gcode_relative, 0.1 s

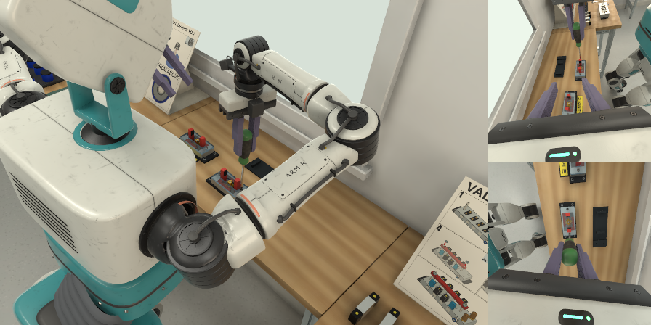R 421 -22 188, 0 0 -100, 94 -33 0, 29. L 452 243 238, 10 -76 -64, -99 -8 -7, 60. Base. Camera -213 -504 844, 60 45 -66, 64 -77 6

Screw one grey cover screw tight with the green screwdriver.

T1 G91 G1 X0.0 Y0.0 Z0.0 A0.0 B0.0 C-12.2 S0.0
